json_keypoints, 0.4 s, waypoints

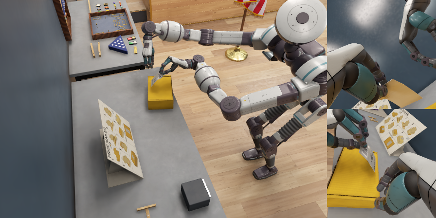R 855 -459 175, -11 9 -99, 55 83 1, 15, tips 21 40 154, 30 76 154, 5 76 155. L 813 -312 212, 85 18 -49, -51 10 -85, 0, tips 22 -47 152, 30 -62 154, 6 -65 154. Base. Camera 1150 1023 1303, -17 -67 -72, -96 27 -2
{"right": {"points": [868.6, -468.9, 293.7, 845.6, -473.3, 174.7, 865.1, -444.1, 175.1], "thumb": [21.3, 40.4, 153.6], "index": [29.6, 75.6, 154.2], "middle": [5.4, 76.2, 154.5]}, "left": {"points": [711.0, -334.1, 270.9, 807.9, -311.0, 203.3, 818.2, -313.0, 220.3], "thumb": [21.7, -47.1, 152.1], "index": [30.0, -62.4, 153.8], "middle": [5.6, -65.0, 153.6]}, "base": [0.0, 0.0, 0.000]}

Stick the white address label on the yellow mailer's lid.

{"right": {"points": [868.7, -468.7, 293.4, 845.6, -473.2, 174.4, 865.2, -443.8, 174.7], "thumb": [21.4, 39.9, 153.5], "middle": [5.4, 76.6, 154.9]}, "left": {"points": [708.7, -334.8, 273.1, 805.6, -311.7, 205.4, 815.9, -313.7, 222.5], "thumb": [22.7, -56.1, 149.2], "index": [29.5, -57.3, 151.6], "middle": [5.8, -62.4, 152.3]}, "base": [0.1, 0.1, 0.000]}
